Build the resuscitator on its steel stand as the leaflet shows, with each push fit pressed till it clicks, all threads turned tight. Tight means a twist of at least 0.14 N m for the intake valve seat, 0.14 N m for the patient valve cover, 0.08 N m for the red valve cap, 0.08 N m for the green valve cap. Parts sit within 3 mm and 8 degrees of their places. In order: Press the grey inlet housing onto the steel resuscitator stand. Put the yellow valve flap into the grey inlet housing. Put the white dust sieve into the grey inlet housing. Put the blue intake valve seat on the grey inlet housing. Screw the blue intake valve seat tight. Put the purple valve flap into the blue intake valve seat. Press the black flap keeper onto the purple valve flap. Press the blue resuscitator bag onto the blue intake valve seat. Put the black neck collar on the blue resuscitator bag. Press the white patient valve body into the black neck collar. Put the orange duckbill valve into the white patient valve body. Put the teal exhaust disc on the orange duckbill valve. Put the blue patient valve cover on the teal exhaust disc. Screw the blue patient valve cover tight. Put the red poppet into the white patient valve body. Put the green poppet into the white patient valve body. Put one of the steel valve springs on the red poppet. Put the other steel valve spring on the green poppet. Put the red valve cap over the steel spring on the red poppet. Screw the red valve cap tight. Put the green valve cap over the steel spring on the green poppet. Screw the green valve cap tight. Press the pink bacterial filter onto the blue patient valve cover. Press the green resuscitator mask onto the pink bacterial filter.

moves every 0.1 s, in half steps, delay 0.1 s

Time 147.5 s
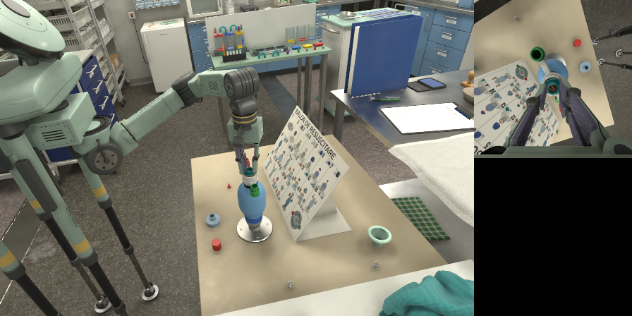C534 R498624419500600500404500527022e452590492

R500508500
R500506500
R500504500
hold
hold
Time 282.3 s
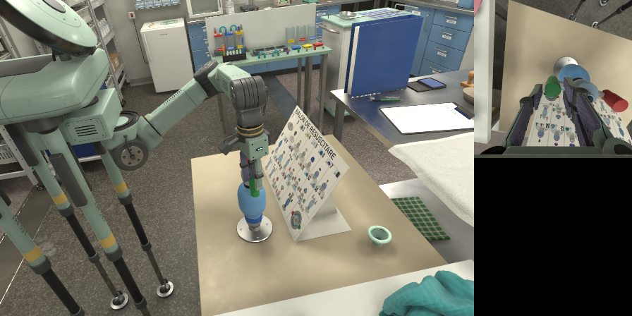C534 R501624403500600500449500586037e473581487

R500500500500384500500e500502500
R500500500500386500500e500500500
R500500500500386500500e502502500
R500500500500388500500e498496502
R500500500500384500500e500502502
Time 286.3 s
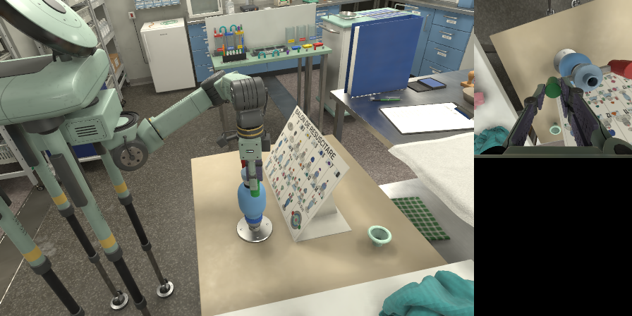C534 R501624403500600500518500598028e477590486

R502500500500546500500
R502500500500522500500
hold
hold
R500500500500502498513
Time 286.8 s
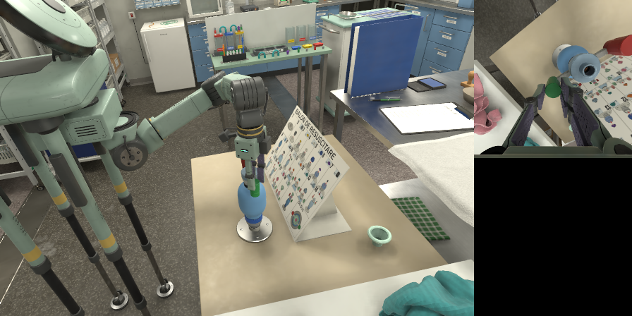C534 R501624403499600500541501591027e478590486

hold
hold
hold
hold
hold
R499476504500496500506
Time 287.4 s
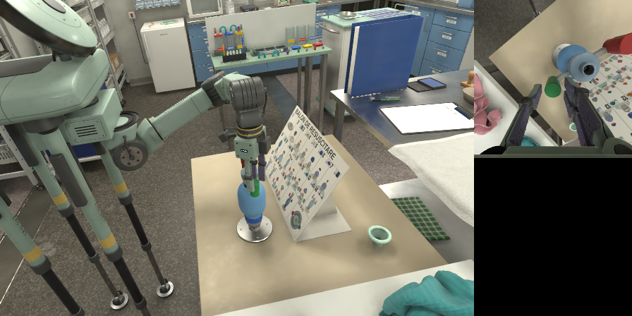C534 R501624403500600500542500591040e478590486

R498454512500492500500
R490456547500484500500
R479472584500478500500
R475486607500476500500e444498588
R474498615500474502500e418482595
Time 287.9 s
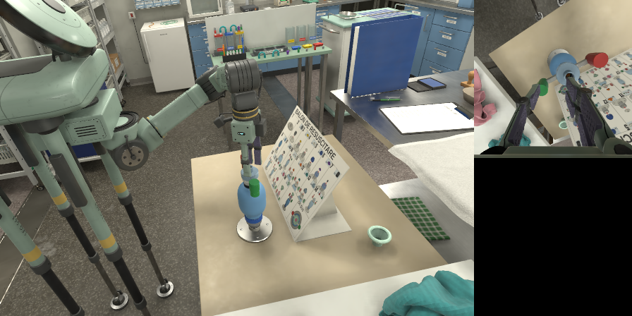C534 R499616413501600500532500595046e472587493

R473504621502474502500e406484597
R471508621502474502500
R473510621500474500500e407512581
R475512621500474500500e390500574
R479512620502474502500e396506563
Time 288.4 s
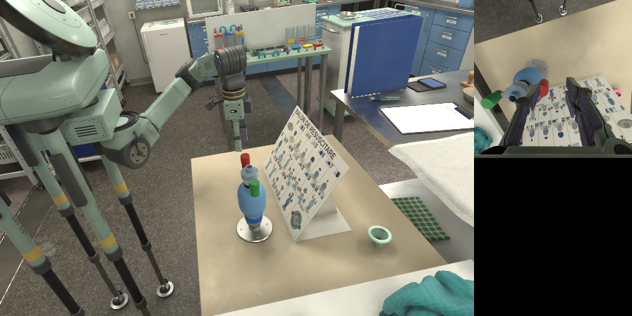C534 R491617445501600500508500600046e448587519

R489518622502474502500e400506549
R506528619502476500500e411502535
R518536615502474500500e432514527
R536542610500474500500e460526521
R550548598500476500500
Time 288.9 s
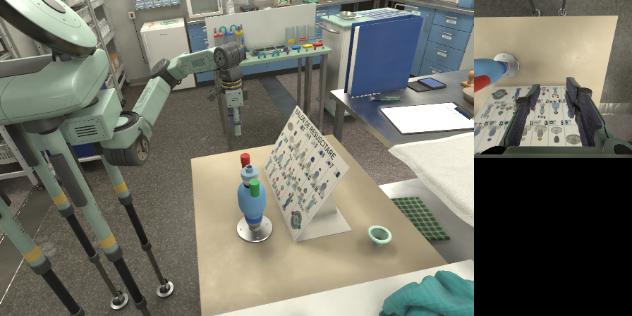C534 R490623478500600500483500599046e423589532

R563556592502474500500
R573560584502474500500
R578560577502474498500
R578562575502474498500
R578562575502474498500
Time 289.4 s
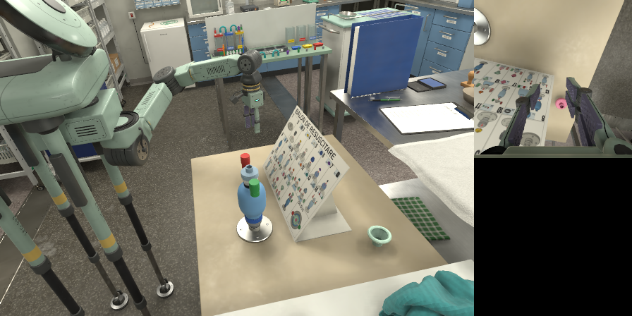C534 R507638503499600499460501592046e425597534

R579560573502474498500
R579564571502474498500
R580566565502474498500
R573568547502476498500
R562566527503474496500
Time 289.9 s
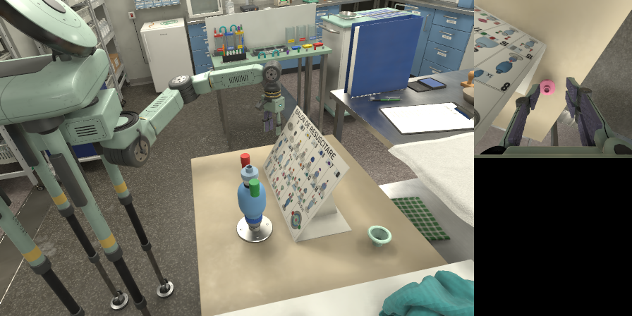C534 R530657524499600499436500577046e443607529

R538552501503474496500
R520536479502476498500
R508516479500486498500
hold
hold
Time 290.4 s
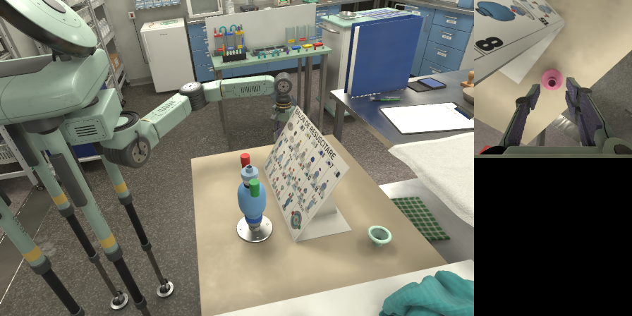C534 R537667524500600500423500564046e447611527

hold
R504516499
R504532499
R504540501
R504540501
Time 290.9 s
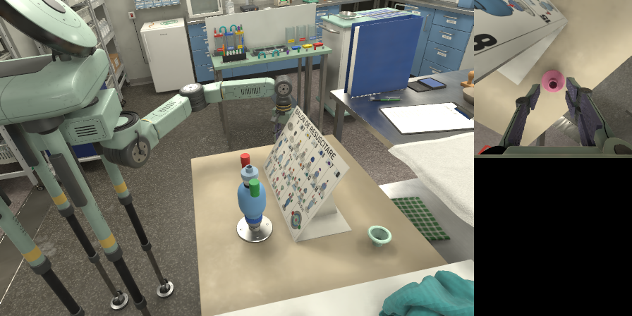C534 R538670523500600500423500564046e447613527

R502532500
R500524500
R500512500
hold
hold
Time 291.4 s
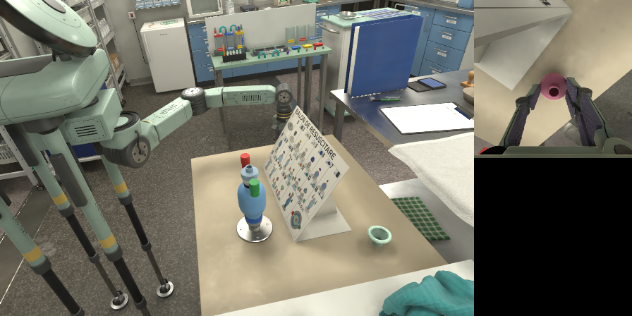C534 R538678524500600500423500564046e448617527

R500500500500500500465
hold
hold
hold
hold
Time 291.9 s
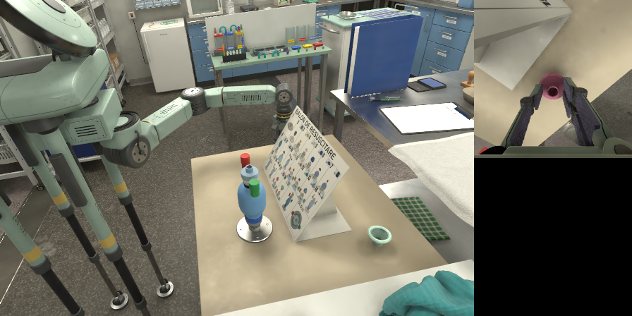C534 R538678524500600500423500564028e448617527

R500502500
hold
hold
hold
hold
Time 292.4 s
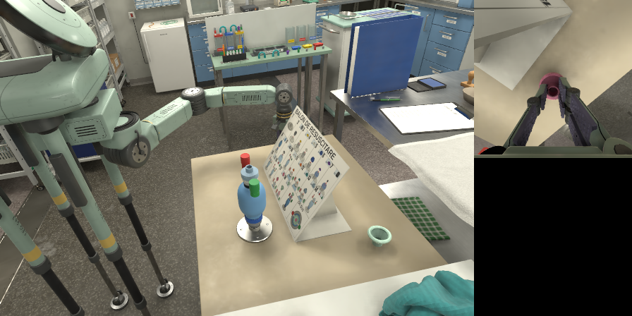C534 R538678524500600500423500564020e448617527

hold
hold
R498478502500498500500
R495452507500494500500
R479434517500492500500
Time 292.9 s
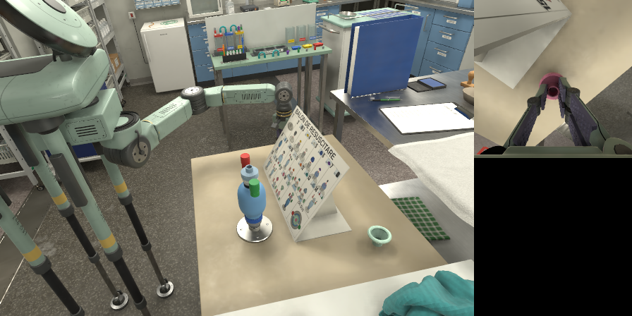C534 R538675524500600500423500563020e447616527

R462426520500492500500
R449422487500492500500
R442422447500492502500
R440420425500490502500
R445424419500490502500
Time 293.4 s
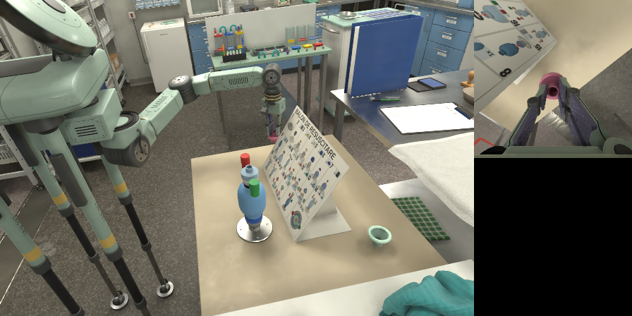C534 R525654519501600501418500557020e437605531

R445426417498492502500
R446426415498492502500
R446428413498492502500
R446428411498492502500
R453432409498490502500
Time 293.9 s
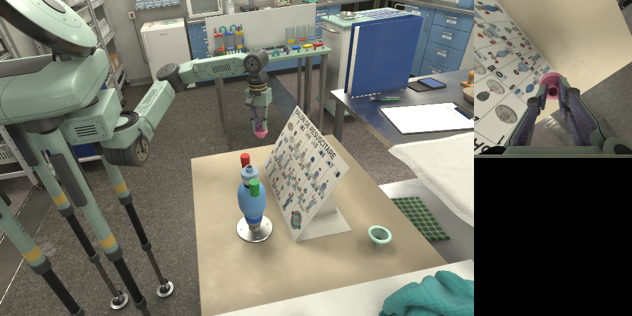C534 R510634497501600501413500550020e429593531

R458434401500490502500
R468442395500492502500
R474446392498492502500
R481452387498492502500
R486458382498492500500e558476457
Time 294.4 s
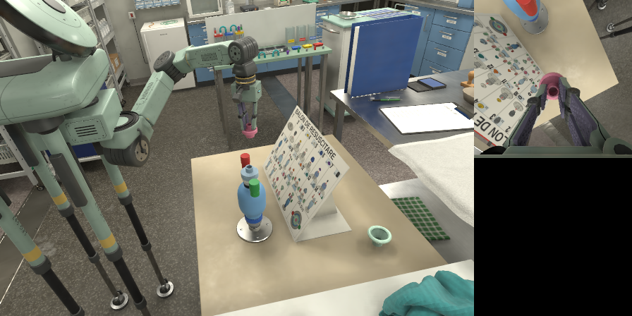C534 R500617469500600501409500542020e431580525

R492462381498490500500e567482453
R497466380498490502500e578492447
R499470380498492500500e578488437
R499474378500492500500e580494429
R499484388500492500500e567492429
